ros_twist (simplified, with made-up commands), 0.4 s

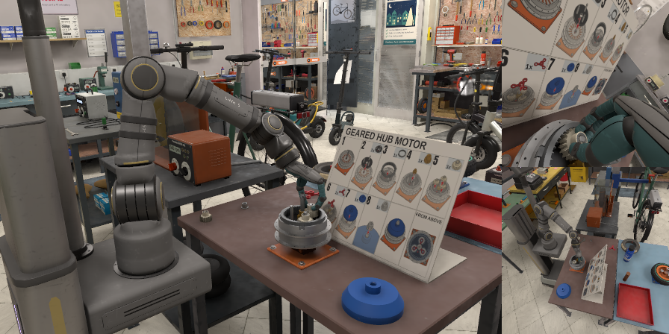R 431 -165 119, 1 -1 -100, 42 -91 2, 10, tips 13 27 104, 18 50 105, 3 49 105. Base. Camera -260 -860 520, 57 77 -29, 80 -60 -4

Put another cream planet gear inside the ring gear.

twist: {linear: {x: -0.002, y: 0.001, z: -0.017}, angular: {x: 0.00, y: 0.00, z: 0.00}}
gripper: {position: 0.000}
thumb: {thumb_x: 0.005, thumb_y: 0.009, thumb_z: -0.003}
index: {index_x: 0.000, index_y: -0.008, index_z: -0.003}
middle: {middle_x: 0.000, middle_y: 0.000, middle_z: 0.000}
cmd_vel: {linear: {x: 0.000, y: 0.000}, angular: {z: 0.000}}
